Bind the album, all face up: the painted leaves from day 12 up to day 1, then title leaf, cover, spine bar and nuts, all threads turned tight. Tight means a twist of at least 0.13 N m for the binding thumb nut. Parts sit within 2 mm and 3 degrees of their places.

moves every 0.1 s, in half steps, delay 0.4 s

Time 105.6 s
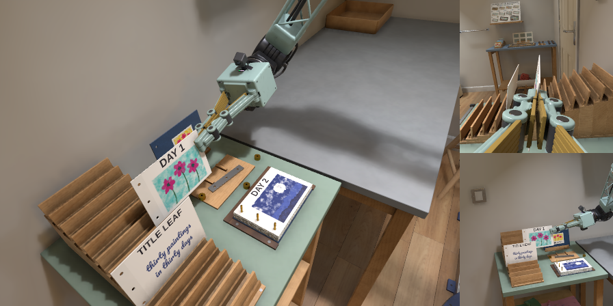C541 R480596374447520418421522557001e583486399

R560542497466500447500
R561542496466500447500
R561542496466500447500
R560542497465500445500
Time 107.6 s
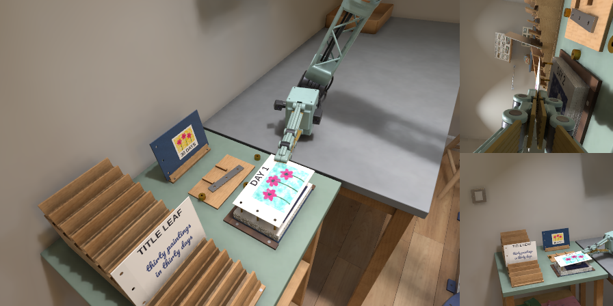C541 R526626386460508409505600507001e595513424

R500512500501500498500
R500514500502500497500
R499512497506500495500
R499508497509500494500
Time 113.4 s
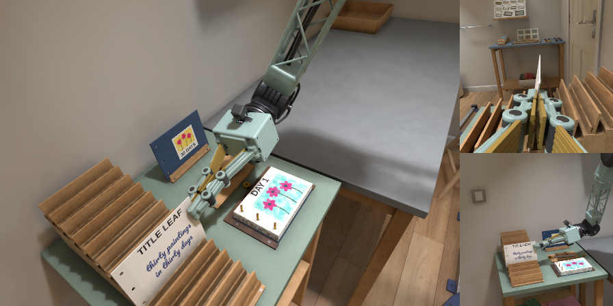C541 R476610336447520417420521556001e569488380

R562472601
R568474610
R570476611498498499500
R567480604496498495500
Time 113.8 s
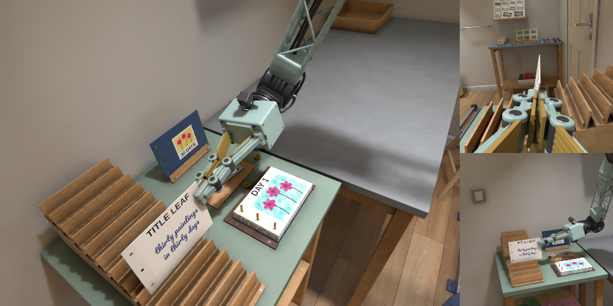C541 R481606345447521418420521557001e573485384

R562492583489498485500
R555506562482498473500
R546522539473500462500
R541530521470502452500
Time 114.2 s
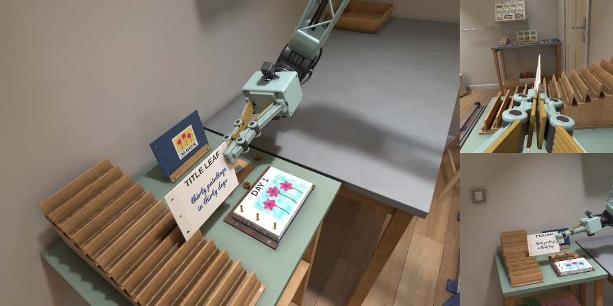C541 R495600368447521418421522557001e585481398

R537534513467502449500
R539534510466500447500
R539534514466502447500
R537534513466502447500
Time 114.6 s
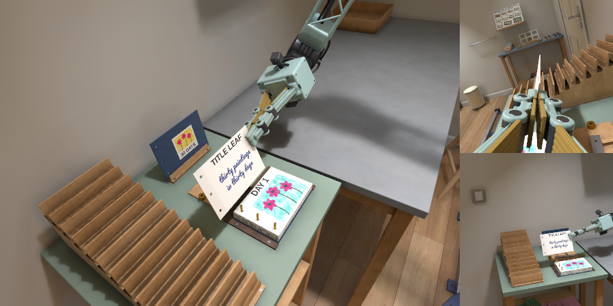C541 R508603380452519415432553551001e593485410

R538534512467502446500
R538534512467502449500
R535536512470502452500
R530538509472502456500
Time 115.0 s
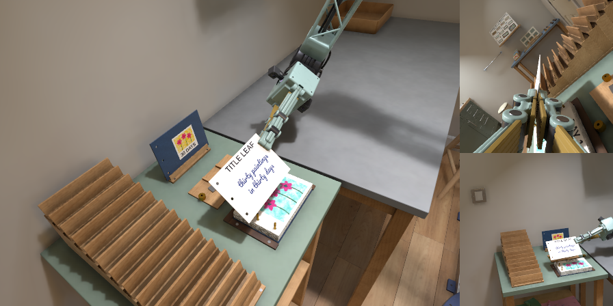C541 R515610383456516411457583536001e593492415

R521540505480500469500
R514540505490500483500
R505532503496500492500
R502522501
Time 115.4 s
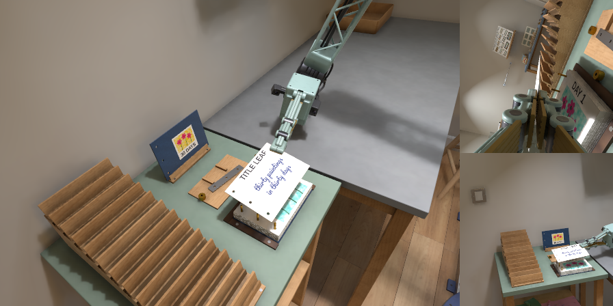C541 R523617385460510409493599514001e595503421

R500510500
hold
R500500500
hold
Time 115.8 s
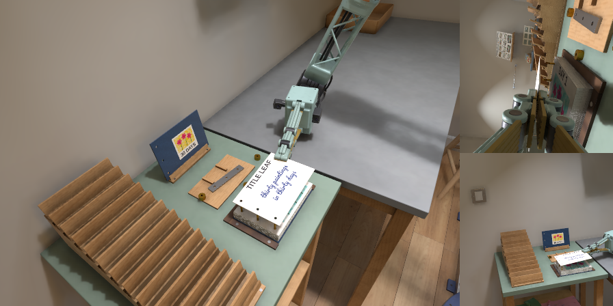C541 R526625386461507408505600506001e595513424

hold
R500504500
R500508500
R500512500
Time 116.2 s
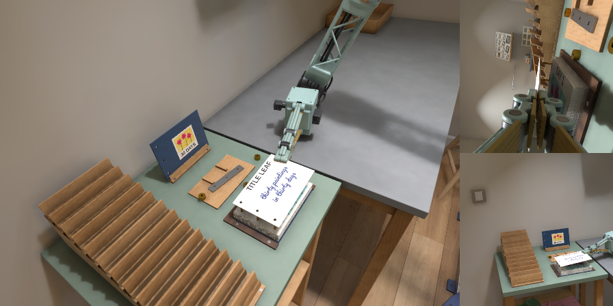C541 R526626386461508408505600507001e595513424

R500512500
R500512500501500498500
R501512498504500498500
R499508497508500496500
R498504499509500494500
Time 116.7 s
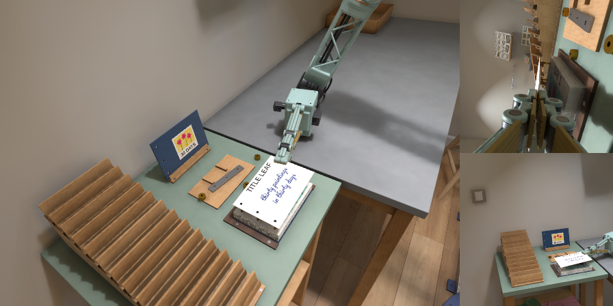C541 R526627386461508408505600507001e594515424

R498500499506500495500
R500500500504500498500
R500500500
hold
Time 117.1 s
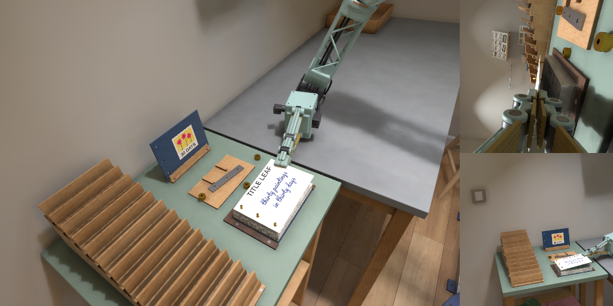C541 R526630386461510409506599508001e594515424

R500500500498500499510
R500500500498500499509
R500500500500500500500
hold
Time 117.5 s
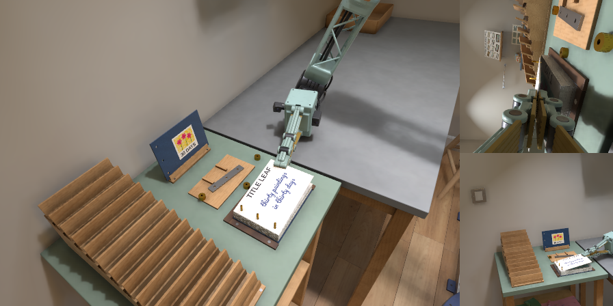C541 R526630385461514409508599512001e594512423

hold
hold
R508500510
R513496523
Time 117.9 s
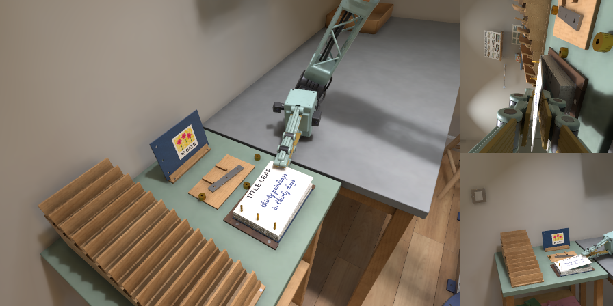C541 R526630385461514409509599512015e594512423

R509480540504500508500
R496464548508500517500
R472454558516498530500
R445456566522498542500
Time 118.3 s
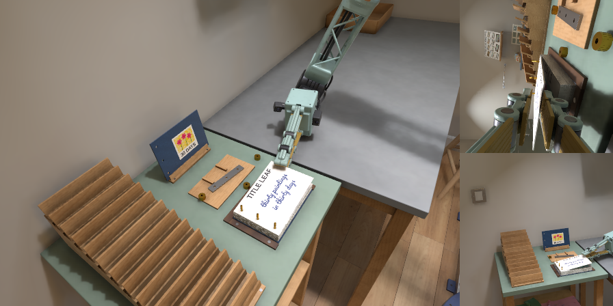C541 R526630387461514409509599512015e595512424

R427470571525500551500
R420488574526502557500
R418500577527502560500
R415500578526504561500
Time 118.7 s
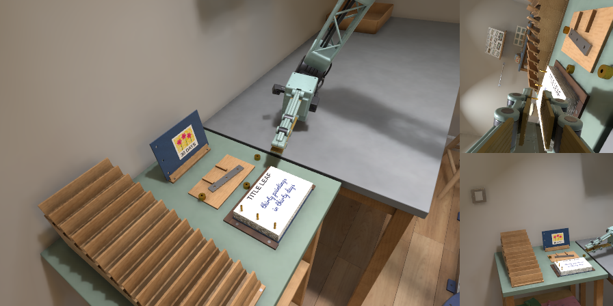C541 R523622398460516410492598521015e599509426

R415502578526506561500
R416502576526508561500
R421502569524508557500
R425504563522508554500
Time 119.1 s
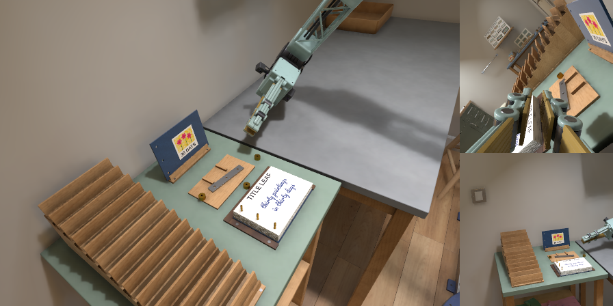C541 R506619415456517412453579538015e597517427

R431504547517508546500
R436502529513510538500
R449502507506510526500
R468502490500508514500
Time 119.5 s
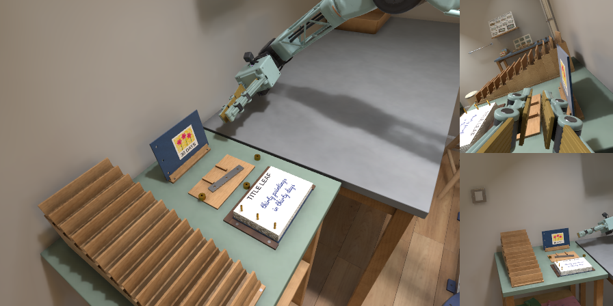C541 R489618431451515414426545550015e595538429

R484502489
hold
hold
hold
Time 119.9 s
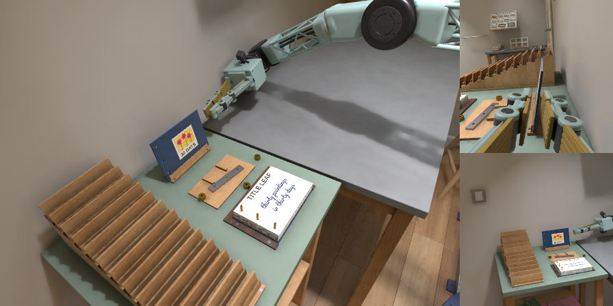C541 R478619435448512416419522554015e594557427

R496502495
R484500477500502500500
R472500459
R470500455
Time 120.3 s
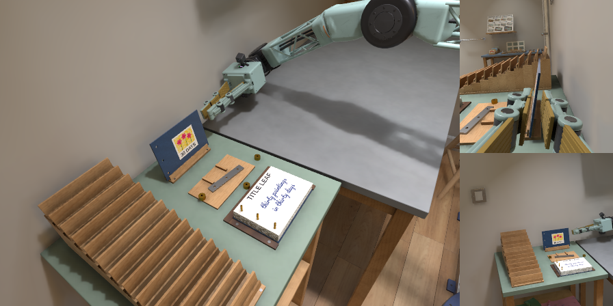C541 R477619434445510417419521555015e593556427

R476502464
R488498479
hold
hold
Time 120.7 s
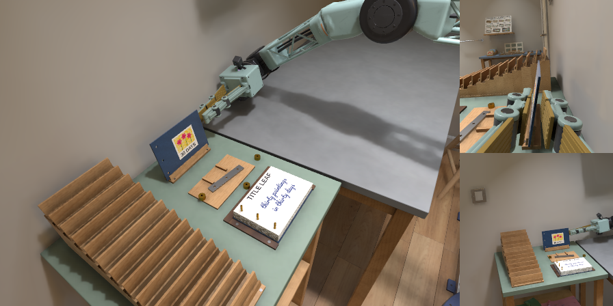C541 R473619428444510417420521556015e591552425

R499500502500500500485
hold
R500502500
hold
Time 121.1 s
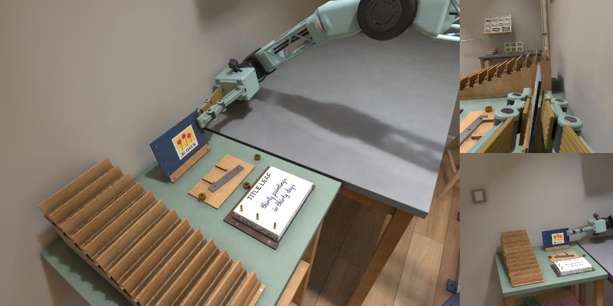C541 R470619425444510417420521556015e588549422

hold
hold
hold
hold
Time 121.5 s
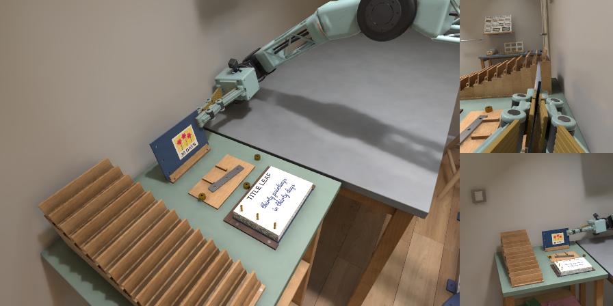C541 R470619425445510417420521556003e588550422

R500486500
R502470497
R515452489498500496500
R532444478493498488500
R550458466489498478500
R565478455481496468500
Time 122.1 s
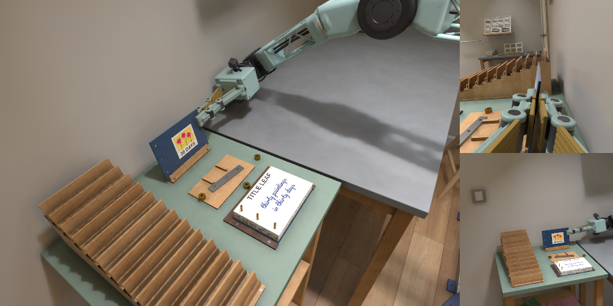C541 R470616425444509418420520557003e588546422

R577498448473494457500
R582514444469492450500
R583520443467492449500
R580520443467494449500
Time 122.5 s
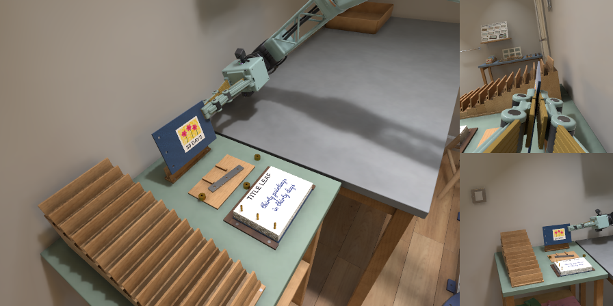C541 R478608419442509419425533557003e589528422

R583520443466494447500
R583520443466494447500
R582522444466494447500
R582524444467492449500
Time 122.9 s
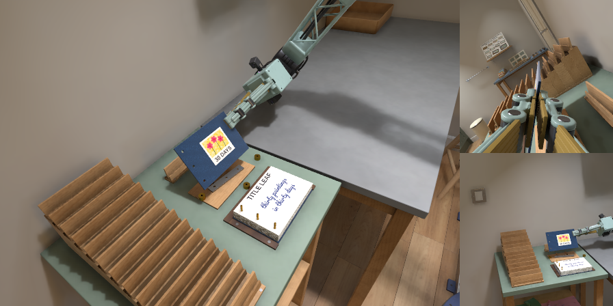C541 R495611407444509417444569545003e593513422

R575524447470494452500
R565526455473494457500
R546532468480494469500
R527536482488494482500
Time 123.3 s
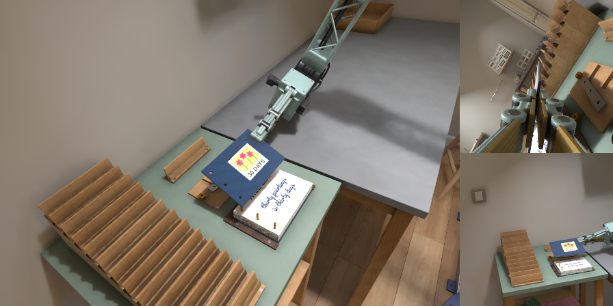C541 R513616395447508416476594524003e596506423

R511530491
R503522495499498497500
R501512498
hold
